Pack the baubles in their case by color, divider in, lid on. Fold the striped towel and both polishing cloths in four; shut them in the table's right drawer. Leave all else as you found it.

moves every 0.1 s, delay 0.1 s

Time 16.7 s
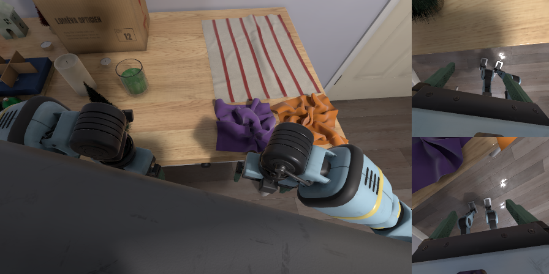C561 R534629287500600501597500475110e596596247 L455621290499600500597501475110e380577286 E514561

hold
E510495
E535484
E568469
E598456
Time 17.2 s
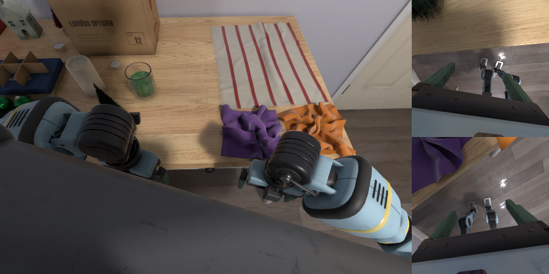C557 R540630281500600501593500464110e597597234 L462622294499600500593501463110e387578298 E521558

E615448
E614448
E594457
E560473
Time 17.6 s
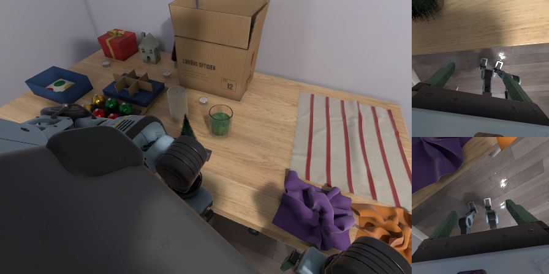C545 R558635253500600501566500425110e587601184 L494626300499600500566501425110e430582338 E548546

hold
hold
hold
hold
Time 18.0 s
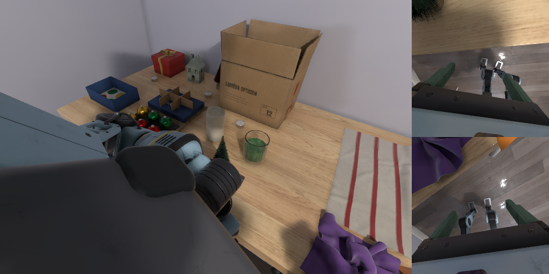C542 R560635246500600501558500418110e581602175 L502627299499600500557501418110e441583344 E554543

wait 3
R501495500e507488500 L501496500e499499498
R501488501500500499500e515472501 L501488501e498495495
R502480502501500499500e516460501 L501480501501500499500e496488493
R502475501e513456500 L501475500e497484493
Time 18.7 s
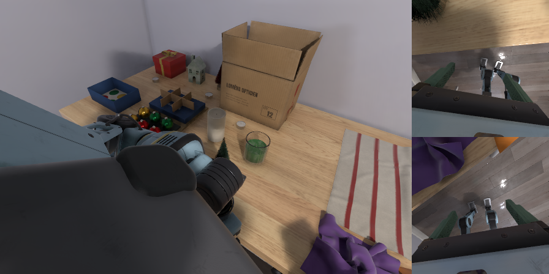C542 R561635247501600501558500419110e587595176 L503627300499600501557501418110e442584343 E554543

R502471500501500500500e510455500 L501472500e498481493
R501473500e506458499 L501474501500500500500e497479494
R500477500500500500500e502462499 L501477501500500499500e496478494
R500478500e500464499 L500478500e495478493
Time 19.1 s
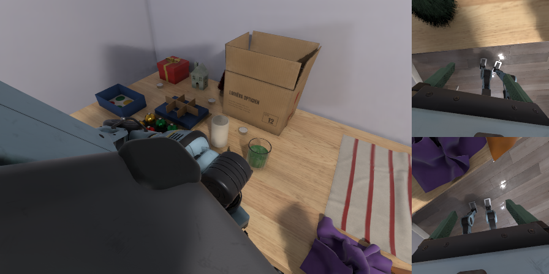C542 R567634251502600502558501419110e595588179 L508626304501600501557501418110e445586344 E554543

R500481500500500500500e498465498 L500481500e495479493
R500481500e497465497 L500481500e495479492
R500482499e495465497 L499482499e495479491
R499485499e494465497 L499484499500500501500e494480490
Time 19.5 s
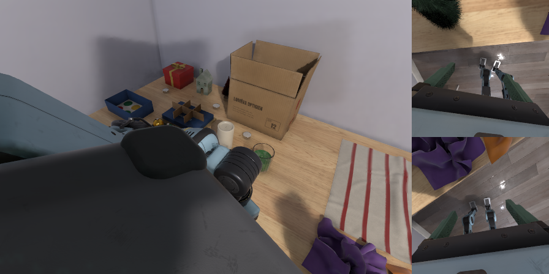C542 R574636256502600502558501419110e601583183 L516628309501600501558500418110e450588346 E554543

R497492498499500501500e491469497 L498491498e493484488
R497499498498500502500e494482498 L497498498499500502500e494494490
R498504498e498495499 L497503499
hold
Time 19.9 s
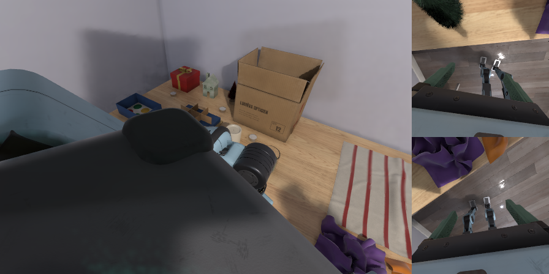C542 R581641260500600500558500418110e606582188 L523633314499600500557501418110e456592347 E554543

hold
hold
hold
B500501501
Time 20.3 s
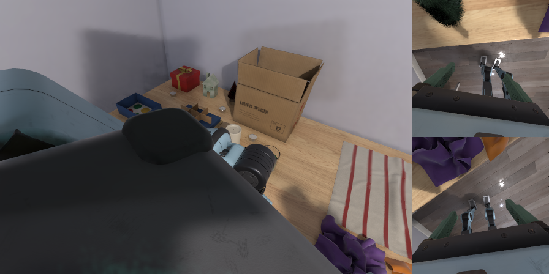C542 R580641260500600500558500418110e606582188 L522632313499600500558501418110e455591347 E554543

B499504502
B499507503
B499510504
B498514506
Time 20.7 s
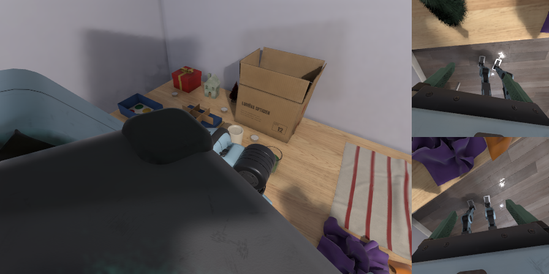C542 R580641260500600501558500418110e606582188 L522632314499600501558501418110e455591347 E554543

B497517507
B497519509
B497522510
B496525511
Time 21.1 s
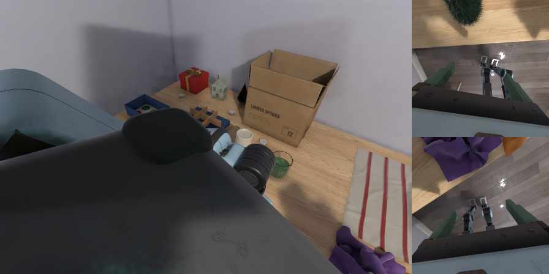C542 R580641260500600501558500418110e606582188 L522632314499600501558501418110e455591347 E554543

B495527512
B495530513
B495532514
B495533515
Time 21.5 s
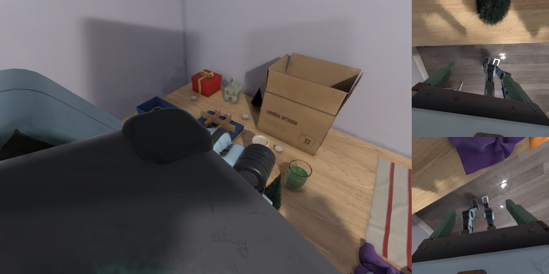C542 R580641260500600501558500419110e606582188 L522632314499600501558501418110e455591347 E554543

B494534516
B494536516
B494537517
B494538517
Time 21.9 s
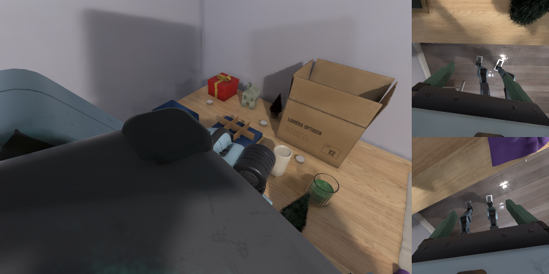C542 R580641260500600500558500419110e606581188 L522632313499600501558501418110e455591347 E554543

B494539517
B493539517
B493539517
B494539518
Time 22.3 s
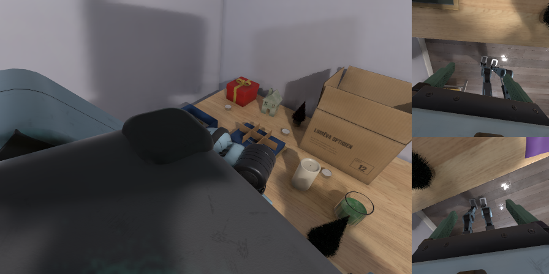C542 R580641260500600500558500419110e606582188 L522632313499600500558501418110e455591347 E554543

B494539518
B494538517
B494536516
B494535516
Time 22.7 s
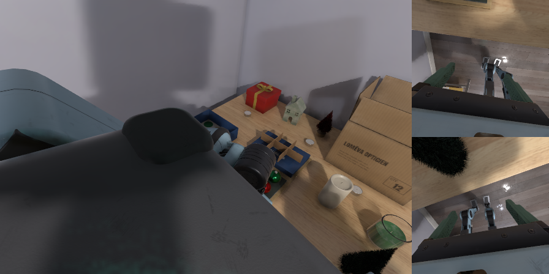C542 R580641260500600500558500418110e606581187 L522632313499600500558501418110e455591347 E554543

B494534515
B495532514
B495530513
B496528513
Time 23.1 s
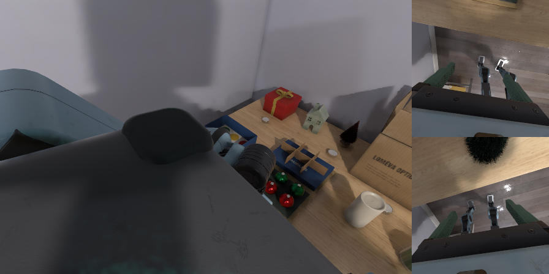C542 R580641260500600500558500418110e606581187 L522632313499600500558501418110e455591347 E554543

B496526512
B496523510
B497520509
B497517508
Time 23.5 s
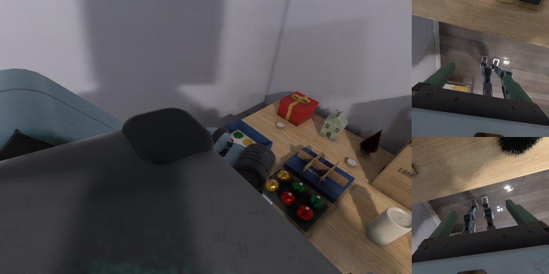C542 R581640260501600500558500418110e606581187 L522632313499600500558501418110e456591347 E554543

B498514507
B498511505
B499509503
B499506502
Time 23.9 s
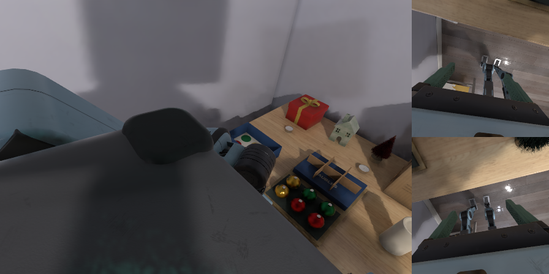C542 R580641260500600500558500418110e606581188 L522632313499600500558501418110e455591347 E554543

B500503501
B506505500
B516511500
B525520500
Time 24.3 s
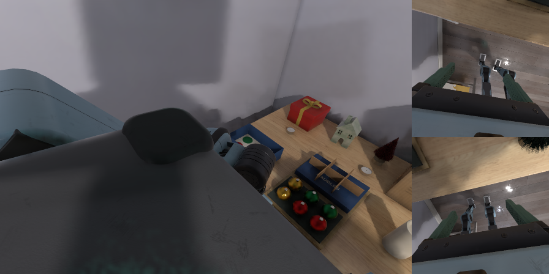C542 R581640261501600501558500418110e606582189 L522632314499600501558501418110e456591349 E554543

B533526500
B537530500
B537529500
B532525500
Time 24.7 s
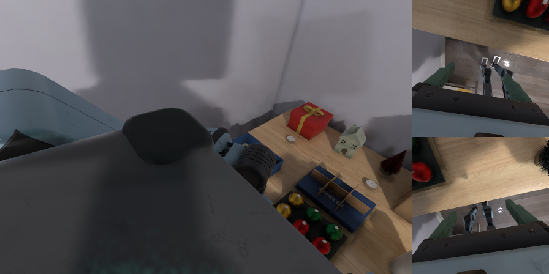C542 R580641260500600500558500418110e606581187 L522632313499600500558501418110e455591347 E554543

B524519500
B514511500
hold
hold
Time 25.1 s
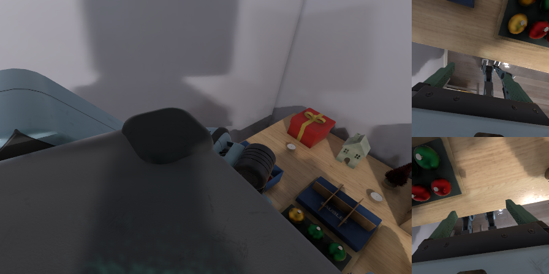C543 R580641260500600500558500419110e606581187 L522632313499600500558501418110e455591346 E554543

hold
hold
hold
R500500501
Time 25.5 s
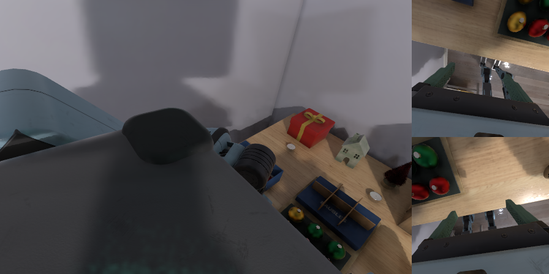C542 R580641260500600500558500418110e606581187 L522632313499600500558501418110e455591347 E554543

hold
hold
hold
hold
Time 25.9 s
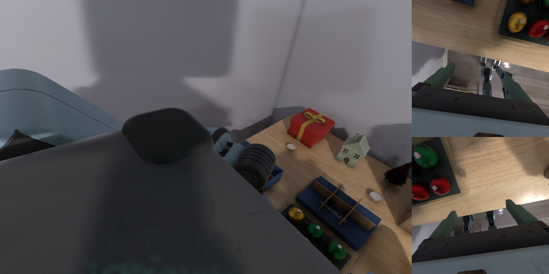C542 R580640260500600500558500418110e606581188 L522632313499600501558501418110e455591347 E554543

E486505
E458515
E426528
E404536
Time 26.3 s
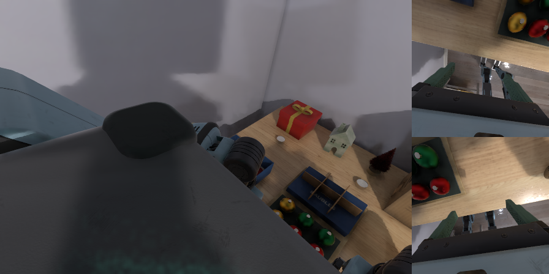C545 R575639272500600501569500428110e611580204 L510631317499600500569501427110e439590341 E546546

E402537
E422529
hold
hold
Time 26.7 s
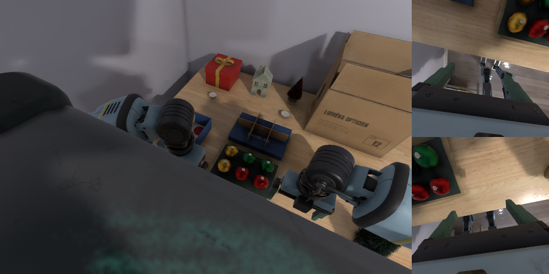C553 R555637299500600501590500457110e612578248 L478628318499600500590501456110e403587315 E526554

hold
hold
hold
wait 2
L509496515500502500485e509496509
